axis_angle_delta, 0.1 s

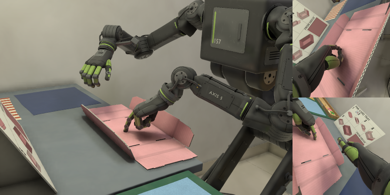R 489 -212 104, 12 13 -98, 80 57 17, 0, tips 64 96 80, 23 80 105, 4 84 111, -13 78 106, -32 69 91. L 448 22 8, 2 -3 -100, -79 62 -3, 0, tips 33 -78 94, 29 -110 121, 5 -40 64, -10 -37 58, -22 -38 55. Base. Camera 981 828 438, -53 -79 -31, -84 54 3

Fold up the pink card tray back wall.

right position: -1.2 -1.8 0.1; rotation: -0.02 -0.45 0.89 5.6; thumb: 0.0 0.0 0.0; index: 0.0 0.0 0.0; middle: 0.0 0.0 0.0; little: 0.0 0.0 0.0
left position: 0.0 0.2 -0.5; rotation: 0.74 0.65 0.15 1.5; thumb: 0.0 -0.1 0.1; index: -0.1 0.3 0.1; middle: 0.0 0.0 0.0; ring: 0.0 0.0 0.0; little: 0.1 0.0 0.0
base: 0.0 0.0 0.0
